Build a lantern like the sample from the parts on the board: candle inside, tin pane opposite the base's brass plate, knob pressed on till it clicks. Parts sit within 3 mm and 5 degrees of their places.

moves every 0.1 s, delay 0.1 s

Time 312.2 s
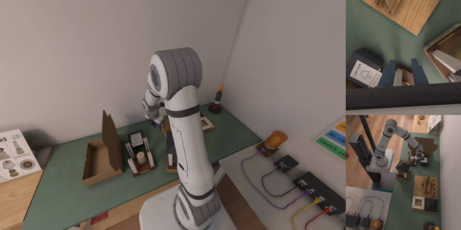C542 R474649382507599511585500447031e500528314

R522505539497519502500
R522505540498519503500
R521505540498518503500
R521505539498518503500
R520506538498518503500
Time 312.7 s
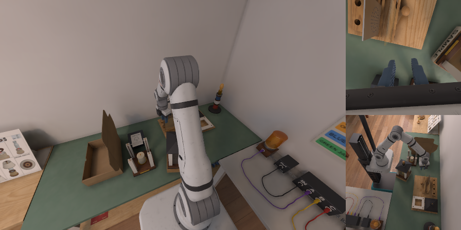C542 R485652402504600504563500422031e504535329

R519507535499517503500
R515507528499513502500
R510506519500509501500
R505504510500504501500
hold
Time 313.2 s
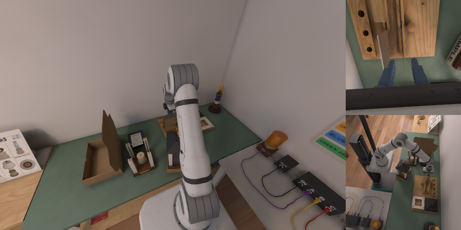C542 R493655417501600500542500409031e507544341

hold
hold
hold
hold
R500508499500501500500
R500517499
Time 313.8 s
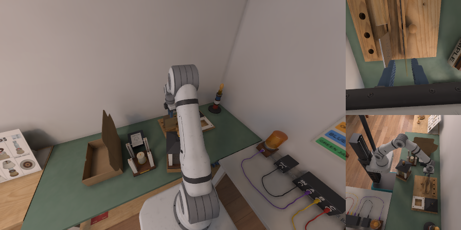C542 R494656419500600500540500408031e508545342

R501525500
R500527500
R500523500
R500518499
R500513500
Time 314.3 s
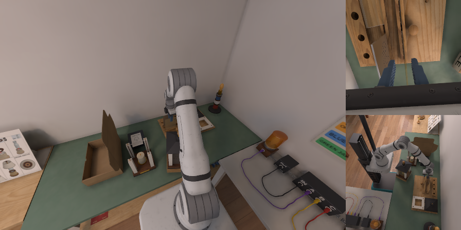C542 R494667418500600500539500408031e507550347

R500511500
R500506501
hold
hold
R500499499500500500470
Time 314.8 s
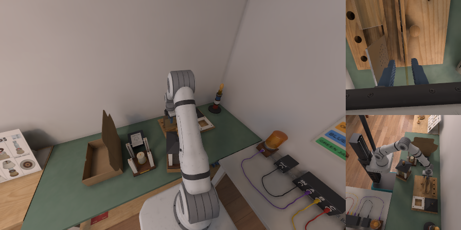C542 R494671419500600500539500408031e507552349

hold
hold
R500500500
hold
hold
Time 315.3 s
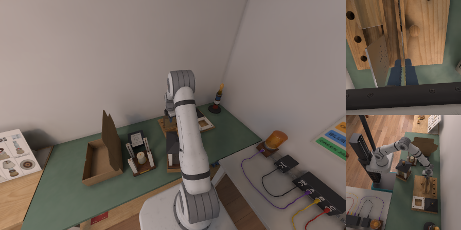C542 R494671418500600500539500408003e507552348

hold
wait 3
R500493500
R500486500
R500481500
R500479499
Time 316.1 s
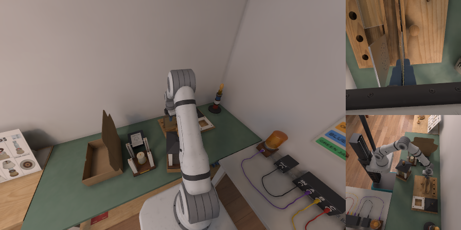C542 R494668418500600500539500408002e507550347

R499472497
R498463495
R494456488
R491453480
R487455472
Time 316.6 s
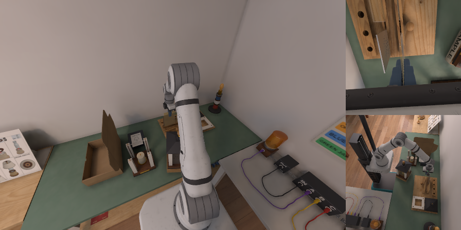C542 R492651415500600500539500408002e507543339

R485459466499500501500
R482464462
R480469458499500501500
R479473455499500501500
R478477453499500502500
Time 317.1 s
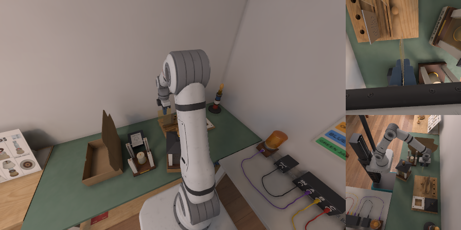C542 R484632397499600500539501408002e507529320

R478480453
R477483452499500501500
R477485451499500501500
R477487450499500502500
R477488450
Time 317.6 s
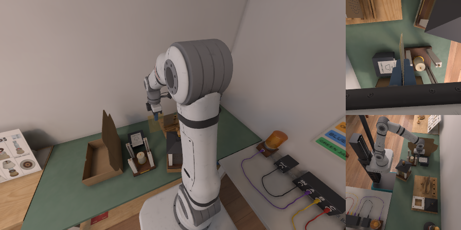C542 R472623372497600500539501408002e509521299

R476489450499500502500
R476490450
R476492450498500502500
R476496451
R477500454
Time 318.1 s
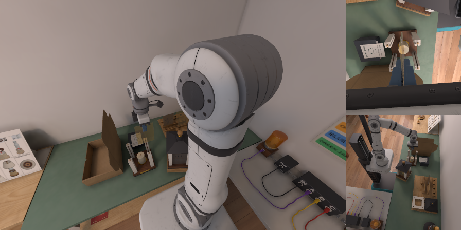C542 R462618349495600499539501408002e514518283

R482507463499500501500
R487513473
R493517486
R497517495
R499511499
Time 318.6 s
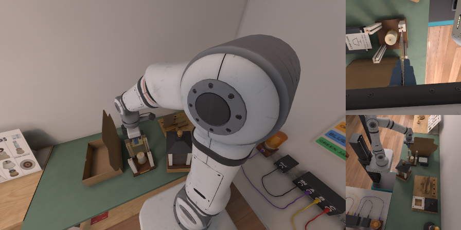C542 R453623332493600498539500408002e516517278

hold
hold
hold
R500504501500500501500
R500508501
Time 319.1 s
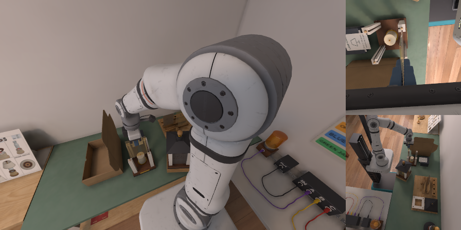C542 R453625332493600497539500408002e515517279

R500510501
R500509500
R501506500
R502505500
R501507500
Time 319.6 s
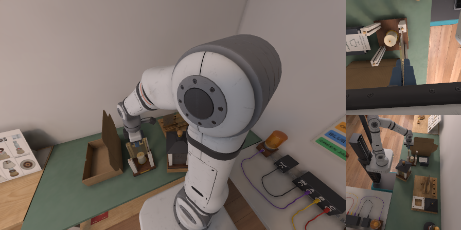C542 R453628333493600498539501408002e514518281

R500511499500500499500
R497516498501500497500
R495520498501500496500
R496519498
hold
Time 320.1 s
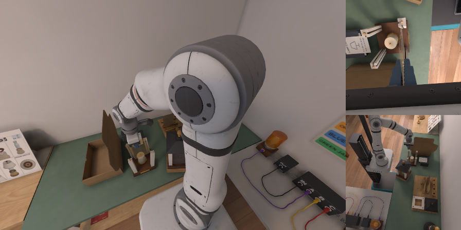C542 R452631333499600501539502408002e511518282

hold
hold
R499505499
R498502498
R496502497
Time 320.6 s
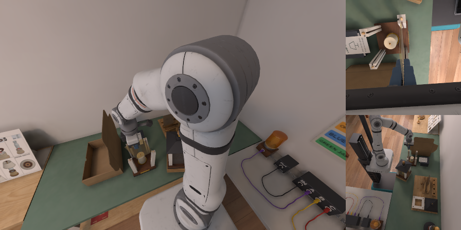C542 R452632332498600501539501408002e510518283

R494502496
R492502496
R492501496
R493500497
R495497498
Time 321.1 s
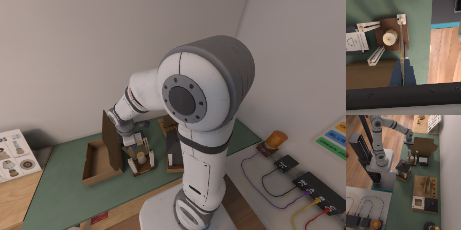C542 R448632330498600500539501408002e509518283

R499490500498500504500
R504484502497500507500
R508486503496500510500
R509491503495500512500
R508496504495500512500
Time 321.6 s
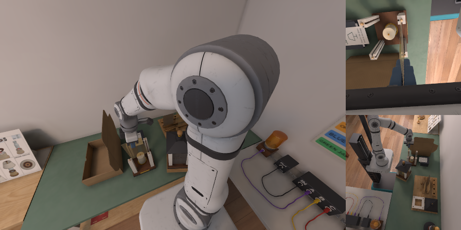C542 R449627331487599495539501408002e513518281

R508498504495500511500
R506500502497500508500
R504500501498500505500
hold
hold
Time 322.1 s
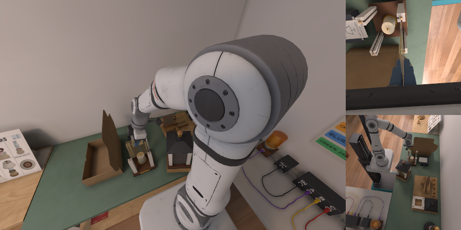C542 R453626332472595489539501408002e517517278

hold
R500502500
R500504500
R500504500499500500500
hold
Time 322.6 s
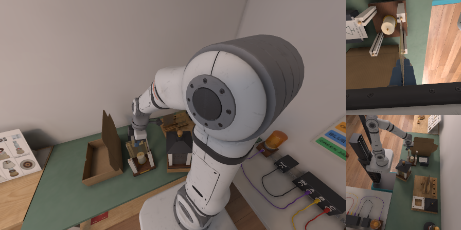C542 R453627332472595489539501408002e517517279

hold
hold
R500501499
R500502499501500499500
R501503499
R501503500
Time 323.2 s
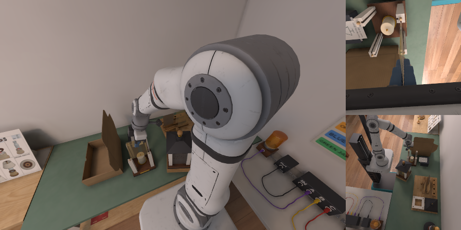C542 R453628332473596489539500408002e516517279

hold
hold
hold
R500501500
R500502500
R500504500
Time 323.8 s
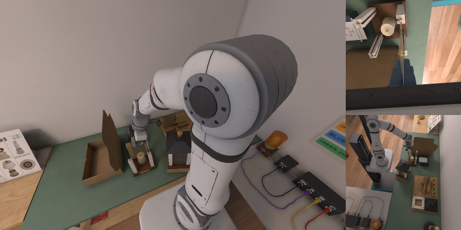C542 R453629332473596489539501408002e516517280

R499506499500500499500
R496510498501501497500
R494511498502500495500
R496508499
hold
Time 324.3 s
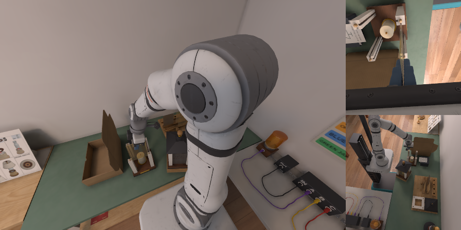C542 R451633331477597490539500408002e513518282

hold
hold
R500509500
R500520500
R499531500500500499500
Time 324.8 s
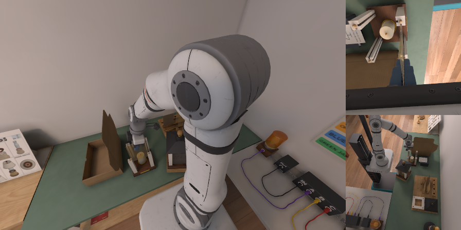C542 R451636331478597491539500408002e512518283

R499536500
R499539500501501499500
R500539500
R500539499501500499500
R500536500
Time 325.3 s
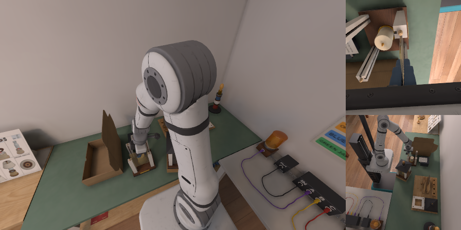C542 R451653331479597491538500408002e501521295

R499527500
R500517500
R500510500
R500507500
R500504500
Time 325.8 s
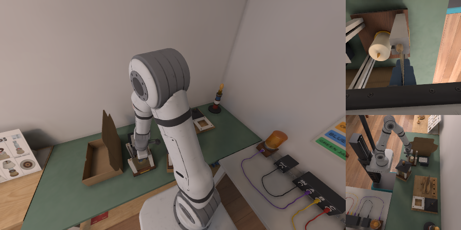C542 R450665331479598492539500408002e492526304

hold
hold
R500500500500500500528
hold
hold
R500499500
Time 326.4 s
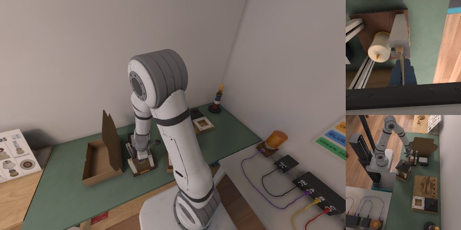C542 R450667331479598492539500408008e492526305

hold
hold
R500499500
R502492501
R504485501
